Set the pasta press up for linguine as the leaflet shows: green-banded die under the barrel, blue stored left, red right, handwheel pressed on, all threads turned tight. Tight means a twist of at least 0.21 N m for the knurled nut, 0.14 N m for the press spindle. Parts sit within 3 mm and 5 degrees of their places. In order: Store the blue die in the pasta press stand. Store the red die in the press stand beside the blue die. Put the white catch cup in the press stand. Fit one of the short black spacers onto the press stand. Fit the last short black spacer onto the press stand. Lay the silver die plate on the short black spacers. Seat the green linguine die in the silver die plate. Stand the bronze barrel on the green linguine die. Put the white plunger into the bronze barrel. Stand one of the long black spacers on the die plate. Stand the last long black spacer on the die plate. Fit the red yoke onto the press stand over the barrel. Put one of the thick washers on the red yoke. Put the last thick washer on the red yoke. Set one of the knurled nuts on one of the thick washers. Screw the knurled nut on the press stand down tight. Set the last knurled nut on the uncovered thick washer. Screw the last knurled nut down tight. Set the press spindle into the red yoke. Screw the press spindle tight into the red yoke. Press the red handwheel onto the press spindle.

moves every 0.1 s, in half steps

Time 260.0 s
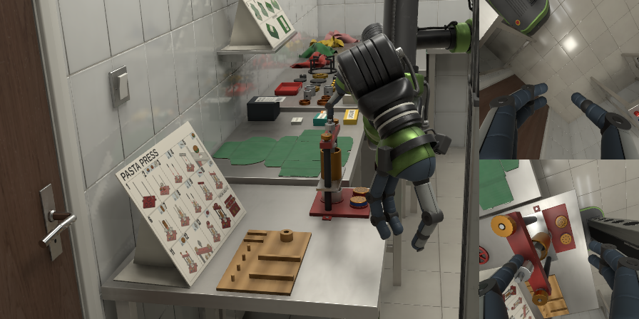C519 R566629690501600500590500457098t500438644i512553647m488552647e667566694 L547604467500600500549500413036t500527645i512474646m488474647e564590554

R499500445t500516502
R467500452
R453500473t500499500
R449500502500498500500t500494500
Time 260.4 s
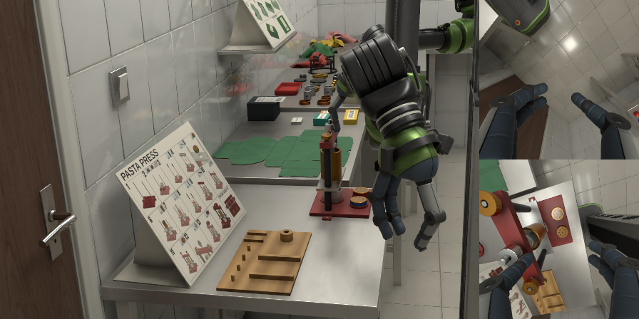C519 R563629682500600500591500458082t500453646i512553647m488553647e658570711 L548605467500600500549500413036t500527645i512474646m488474647e564590553

R461500527
R482500549t500490499
R507500557t500489499
R534502556t500491499
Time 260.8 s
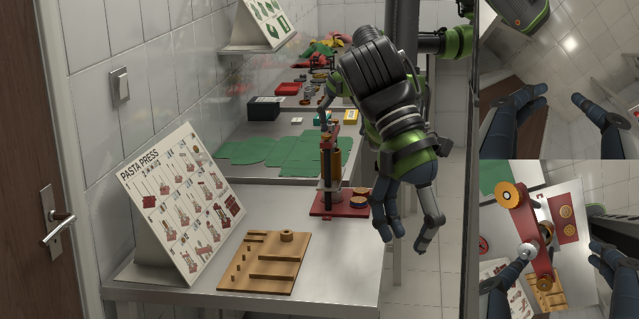C519 R558629686500600500592500460093t500442645i512553647m488553647e659572694 L547605466500600500549500413036t500527645i512474646m488474647e564590553

R554502535t500499500
R558502502t500505500
R548502475t500509501
R524500455t500514502
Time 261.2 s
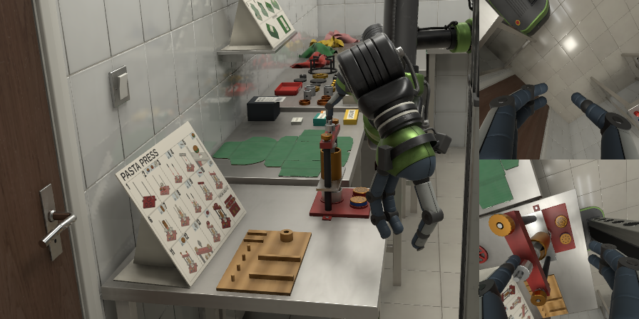C519 R566630690500600500590500457104t500432643i512553647m488553647e667566696 L547604468500600500549500413036t500527645i512474646m488474647e564590554

R496500444t500518503
R464500449t500514502
R447502467t500507501
R447500501
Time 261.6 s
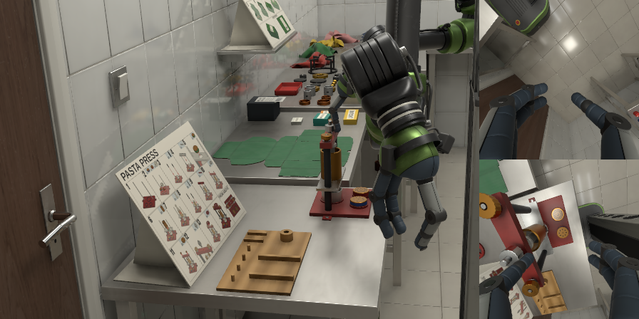C519 R564630683500600500590500457082t500454646i512553647m488553647e658570711 L548604467500600500549500413036t500527645i512474646m488474647e564590553

R459500528t500497500
R485500551t500493500
R509502559t500489500
R538502556t500488499
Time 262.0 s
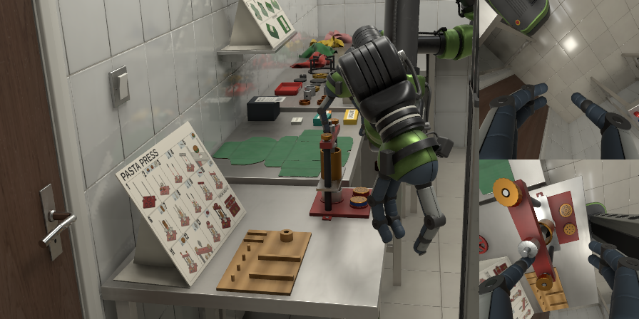C519 R557630685500600499592500461088t500448646i512553647m488553647e659573694 L547605466500600500549500413036t500527645i512474646m488474647e564590553

R560502540t500495499
R563502502t500504500
R550502473t500510501
R523502453t500515502
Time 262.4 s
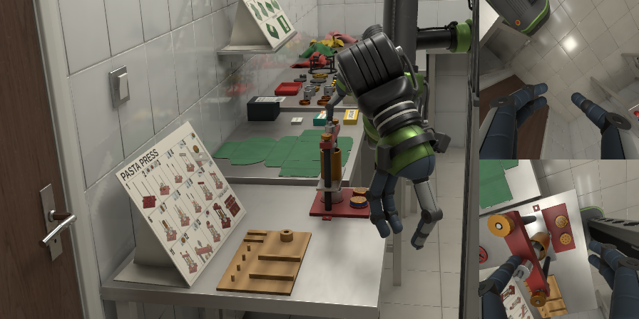C519 R566630690500600500591500458102t500433643i512553647m488553647e667566696 L547604468500600500549500413036t500527645i512474646m488474647e564590554

R492500443t500517503
R460500451t500513502
R447502473t500506501
R449500506
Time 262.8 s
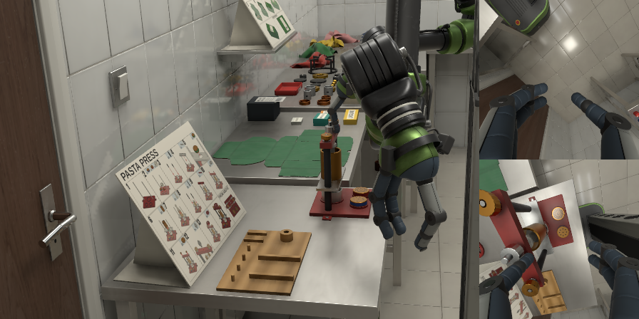C519 R563630682500600500591500458082t500453646i512553647m488553647e658570710 L548605467500600500549500413036t500527645i512474646m488474647e564590553

R463500533t500498500
R490500553t500494500
R517502558t500490500
R548502555t500488499
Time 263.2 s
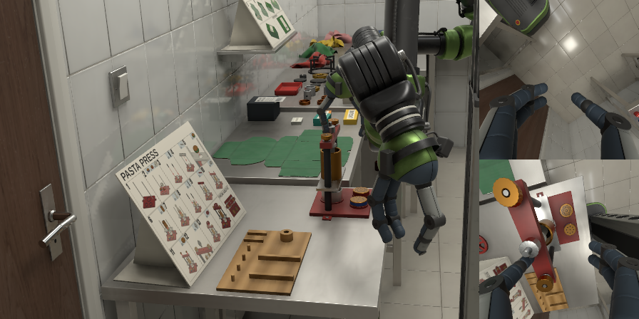C519 R557630686500600499592500461089t500446646i512553647m488553647e660572693 L547605466500600500549500413036t500527645i512474646m488474647e564590553

R569502536t500497499
R569502502t500506501
R558502472t500512502
R527500452t500515503
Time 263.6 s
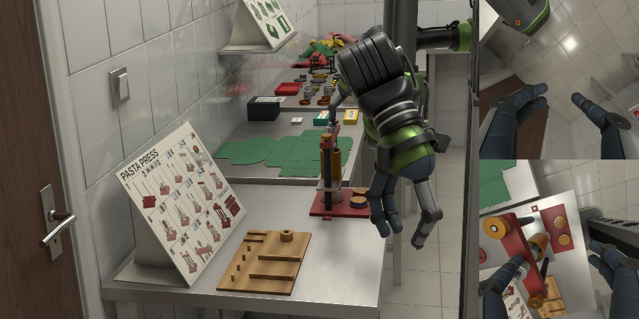C519 R568631690500600500591500458096t500439644i512553647m488553647e668565698 L547604468500600500549500413036t500527645i512474646m488474647e564590554

R493498443
R464500456t500503501
R446500475t500499500
R444500504
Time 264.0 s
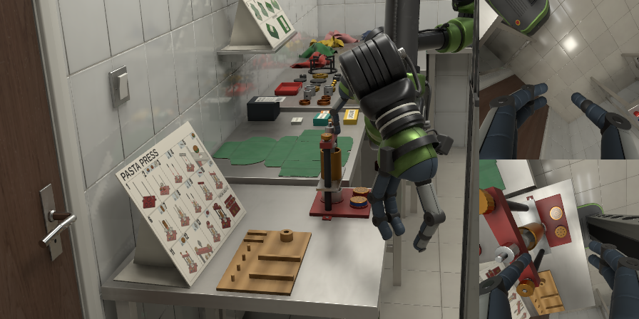C519 R564631681500600500591500458088t500448646i512553647m488553647e656570714 L547605467500600500549500413036t500527645i512474646m488474647e564590553

R452500526
R469500542
R480500550
R491500544t500498500
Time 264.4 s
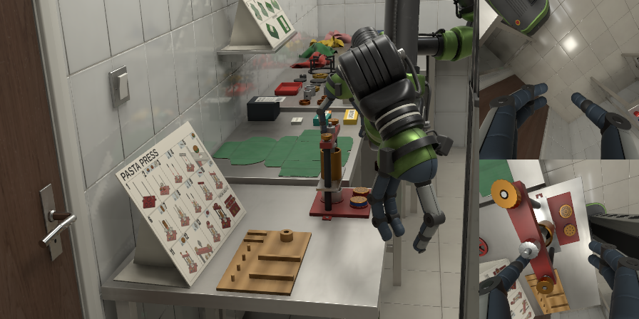C519 R557630686500600500591500459090t500446646i512553647m488553647e657574696 L547605466500600500549500413036t500527645i512474646m488474647e564590553

Rt500500499
hold
R500500506
hold
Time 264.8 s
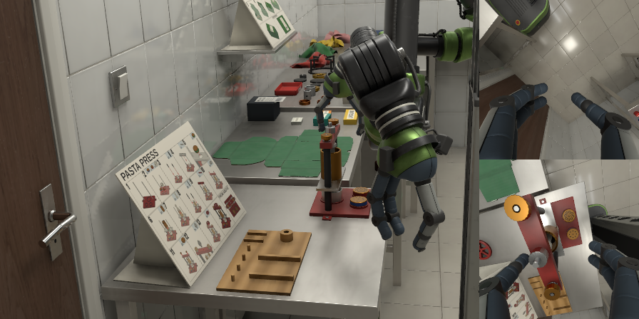C519 R557631689500600500591500458090t500446645i512553647m488553647e658574690 L547605467500600500549500413036t500527645i512474646m488474647e564590554

Rt500500501
hold
hold
R506500500
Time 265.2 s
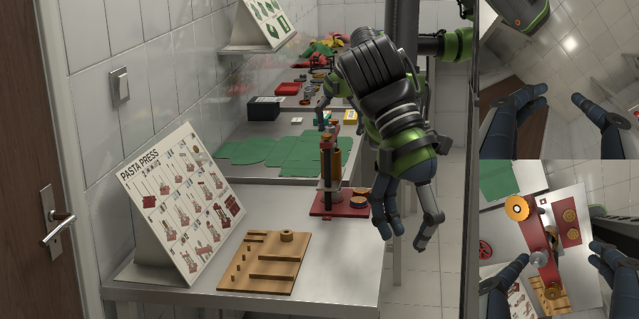C519 R556630689500600500591500458090t500445646i512553647m488553647e658574690 L547605467500600500549500413036t500527645i512474646m488474647e564590554

R510500498
R518500502
R522500509
R533500513t500502500
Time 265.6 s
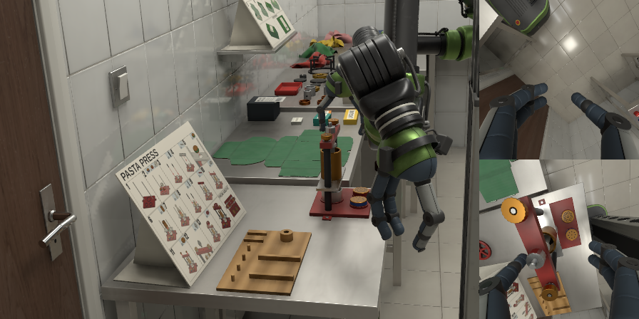C519 R558630690500600500591500459093t500443646i512553647m488553647e660572690 L547605467500600500549500413036t500527645i512474646m488474647e564590553

R543502512t500504500
R549502494t500507500
R548502475t500510501
R530500455t500513502
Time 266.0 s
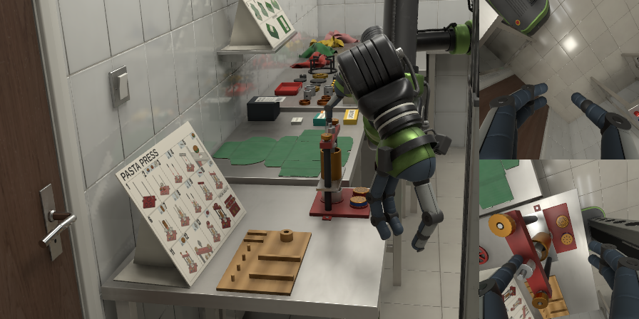C519 R565631690500600501590500457100t500435643i512553647m488553647e666567693 L547604467500600500549500413036t500527645i512474646m488474647e564590554

R502498442t500517502
R468498444t500513501
R450500463
R448500494t500499500
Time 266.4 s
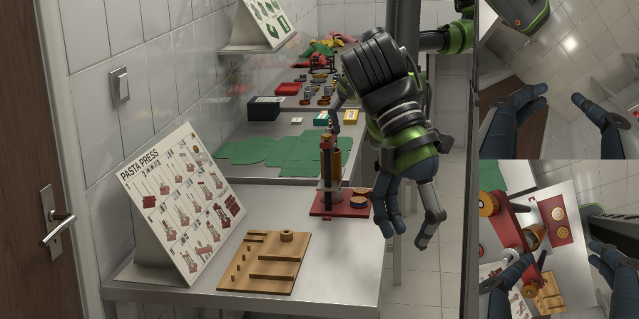C519 R563631682500600500591500458082t500453646i512553647m488553647e657570711 L548604467500600500549500413036t500527645i512474646m488474647e564590553

R457500522t500494500
R471500543t500493500
R483500551t500493500
R493500543t500494500
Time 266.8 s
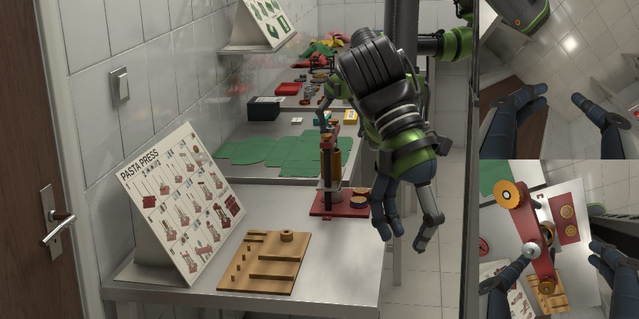C519 R557631686500600500591500459089t500446646i512553647m488553647e657574695 L547605466500600500549500413036t500527645i512474646m488474647e564590553

Rt500497500
Rt500499500
Rt500501500
Rt500502500
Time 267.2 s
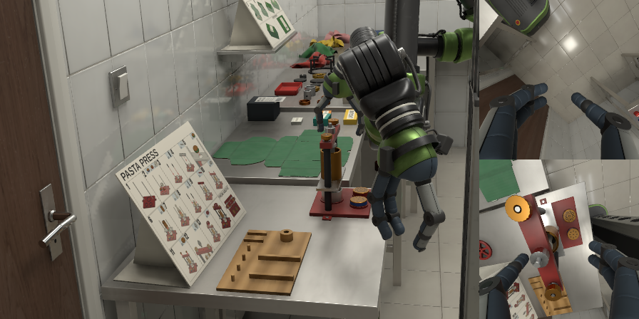C519 R556631690500600500591500458091t500444646i512553647m488553647e658574689 L547605467500600500549500413036t500527645i512474646m488474647e564590554

hold
hold
R497500503500496500500t500504500i500497500m500497500
R489500506500492500500t500512500i500489500m500489500
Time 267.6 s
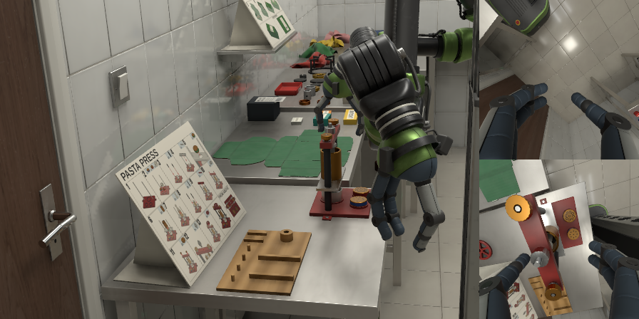C519 R556631690500600500591500459089t500446646i512553647m488552647e658574689 L547605467500600500549500413036t500527645i512474646m488474647e564590554

R482500509500488500500
R478500510500486500500t500511500i500489500m500489500
R476500511500484500500t500512500i500488500m500489500
R477500513500482500500t500512500i500488500m500488500
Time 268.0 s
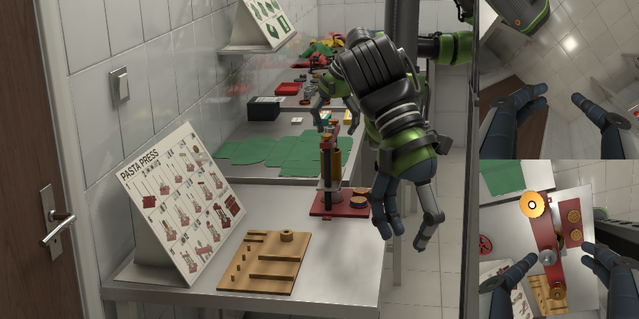C519 R553631691500600500594500466063t500460646i512540647m488540647e655576684 L547605467500600500549500413036t500527645i512474646m488474647e564590554

R479500512500484500500t500512500i500488500m500488500
R481498511500486500500m500492500
Rt500505499i500496499m500496499
Rt500503500i500496500m500496500
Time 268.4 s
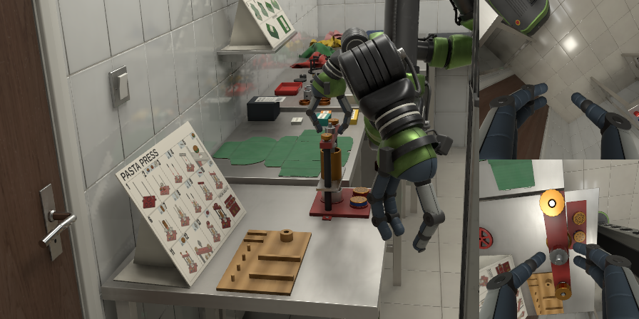C519 R549631692500600500597500474040t500471646i512529647m488529647e652578680 L547605467500600500549500413036t500527645i512474646m488474647e564590553

R499500503t500504499i500497499m500496499
Rt500509497i500493498m500492498
Rt500502500i500499500m500498500
Rt500506499i500495499m500495499
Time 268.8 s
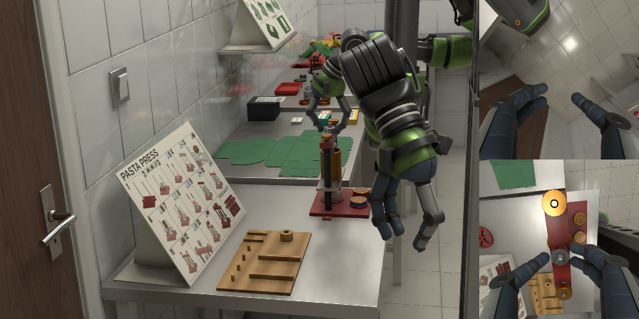C519 R549631693500600500597500474029t500478644i512524645m488523646e652579680 L547605467500600500549500413036t500527645i512474646m488474647e564590553

Rt500501502i500497501m500497501
Rt500503501
Rt500502501i500497501m500497501
Rt500504500i500496500m500496500
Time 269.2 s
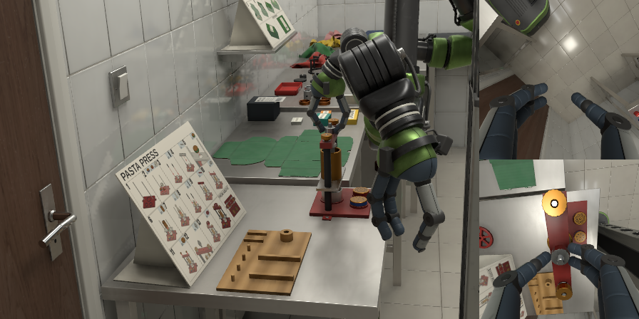C519 R549631693500600500597500474024t500479645i512521646m488520646e652579680 L547605467500600500549500413036t500527645i512474646m488474647e564590553

Rt500505500i500496500m500495500
Rt500499500i500495500m500495500
Rt500511495i500492497m500492497
Rt500527486i500479491m500479491
Rt500540473i500469483m500469483
